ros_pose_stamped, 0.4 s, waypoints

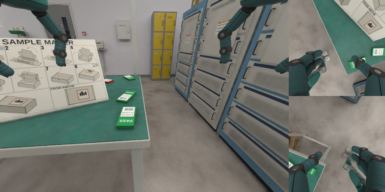R 421 -215 216, 8 -12 -99, -85 -53 0, 75, tips 0 -47 146, 12 45 146, -12 45 147. L 416 215 211, 4 13 -99, 92 -39 -1, 75, tips 0 47 146, 12 -45 147, -12 -45 147. Base. Head 0 26. Camera 199 0 241, 90 0 -43, 0 -100 0
right_pose: {position: {x: 0.4212, y: -0.2153, z: 0.2157}, orientation: {x: 0.871, y: -0.486, z: 0.061, w: 0.032}}
right_gripper: {position: 0.0745}
right_thumb: {thumb_x: 0.0000, thumb_y: -0.0466, thumb_z: 0.1457}
right_index: {index_x: 0.0115, index_y: 0.0449, index_z: 0.1463}
right_middle: {middle_x: -0.0115, middle_y: 0.0451, middle_z: 0.1467}
left_pose: {position: {x: 0.4163, y: 0.2149, z: 0.2106}, orientation: {x: -0.831, y: -0.552, z: -0.053, w: 0.043}}
left_gripper: {position: 0.0745}
left_thumb: {thumb_x: 0.0000, thumb_y: 0.0465, thumb_z: 0.1460}
left_index: {index_x: 0.0115, index_y: -0.0453, index_z: 0.1467}
left_middle: {middle_x: -0.0115, middle_y: -0.0450, middle_z: 0.1467}
base: {forward: 0.0000, left: 0.0000, turn_left: 0.000}
head: {pan: -0.001, tilt: 0.450}

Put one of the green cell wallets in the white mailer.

right_pose: {position: {x: 0.4212, y: -0.2150, z: 0.2158}, orientation: {x: 0.871, y: -0.486, z: 0.061, w: 0.032}}
right_thumb: {thumb_x: 0.0000, thumb_y: -0.0468, thumb_z: 0.1456}
right_index: {index_x: 0.0115, index_y: 0.0450, index_z: 0.1463}
right_middle: {middle_x: -0.0115, middle_y: 0.0448, middle_z: 0.1465}
left_pose: {position: {x: 0.4162, y: 0.2152, z: 0.2106}, orientation: {x: -0.831, y: -0.552, z: -0.053, w: 0.043}}
left_gripper: {position: 0.0749}
left_thumb: {thumb_x: 0.0000, thumb_y: 0.0462, thumb_z: 0.1460}
left_index: {index_x: 0.0115, index_y: -0.0455, index_z: 0.1467}
left_middle: {middle_x: -0.0115, middle_y: -0.0453, middle_z: 0.1467}
base: {forward: 0.0007, left: -0.0395, turn_left: -0.003}
